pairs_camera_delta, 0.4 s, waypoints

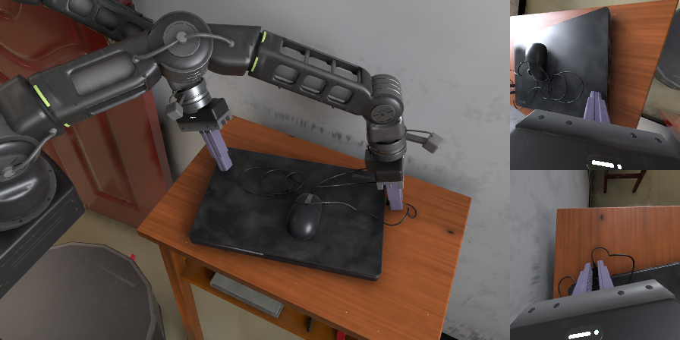R 292 61 903, 31 68 66, -23 73 -64, 14. L -66 -14 948, 35 81 47, -80 -1 60, 0. Camera 1513, 0 -66 -75

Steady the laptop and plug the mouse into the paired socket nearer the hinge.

R: position x=-15 y=-1 z=+10 rotation rx=+0.9 ry=-2.1 rz=+1.8 grip=-14 | L: position x=+6 y=+8 z=+6 rotation rx=-0.1 ry=+0.5 rz=-0.3 grip=+1
